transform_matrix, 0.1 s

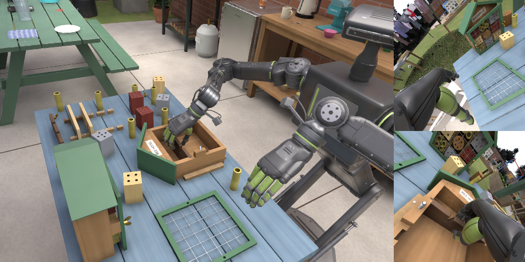R 515 -281 66, 2 -13 -99, 100 1 2, 29, tips 15 25 124, 21 68 126, 4 69 125, -12 69 121, -19 34 60. L 501 162 267, 0 0 -100, -100 0 0, 96, tips 15 12 123, 21 -106 124, 4 -106 125, -13 -107 122, -28 -104 102. Base. Camera 905 475 771, -42 -68 -60, -88 47 8
right matrix: -0.010 1.000 0.021 0.515 0.991 0.013 -0.133 -0.281 -0.133 0.020 -0.991 0.066; gripper: 0.029; thumb: 0.015 0.025 0.124; index: 0.021 0.068 0.126; middle: 0.004 0.069 0.125; ring: -0.012 0.069 0.121; little: -0.019 0.034 0.060
left matrix: 0.000 -1.000 -0.003 0.501 -1.000 0.000 0.000 0.162 0.000 0.003 -1.000 0.267; gripper: 0.096; thumb: 0.015 0.012 0.123; index: 0.021 -0.106 0.124; middle: 0.004 -0.106 0.125; ring: -0.013 -0.107 0.122; little: -0.028 -0.104 0.102
base: 0.000 0.000 0.000

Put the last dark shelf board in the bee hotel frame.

right matrix: 0.007 1.000 0.018 0.513 0.991 -0.004 -0.133 -0.287 -0.133 0.018 -0.991 0.109; index: 0.022 0.068 0.126; little: -0.019 0.034 0.061
left matrix: 0.000 -1.000 -0.002 0.501 -1.000 0.000 -0.001 0.162 0.001 0.002 -1.000 0.267
